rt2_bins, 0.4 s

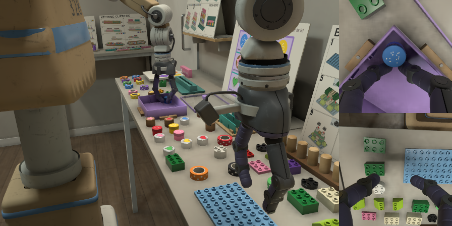R 312 -330 118, 0 0 -100, 0 100 0, 43, tips 0 -30 146, 0 29 146. L 375 442 24, 0 0 -100, 72 -69 0, 7, tips 0 12 146, 0 -12 147. Base. Camera 111 -656 363, 23 91 -33, 96 -26 -5

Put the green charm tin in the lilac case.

0 128 128 128 128 128 128 168 128 128 128 128 128 128 128 128 131 128 128 128 241 128 128 128 128 128 128 128 128 128
